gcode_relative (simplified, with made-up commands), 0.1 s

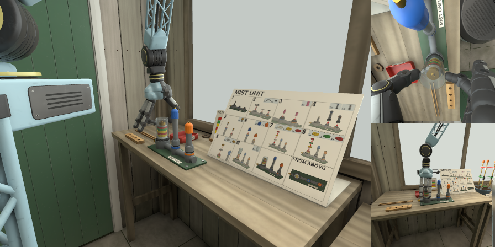R 565 -119 123, 6 -5 -100, -66 75 -8, 52, tips 0 -39 165, 30 103 173, 0 36 163, -30 108 170. Camera -216 -461 312, 93 28 -23, 28 -96 -1

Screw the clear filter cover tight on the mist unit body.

G91 G1 X0.5 Y-0.6 Z0.1 A0.1 B-0.3 C-9.9 S36.9
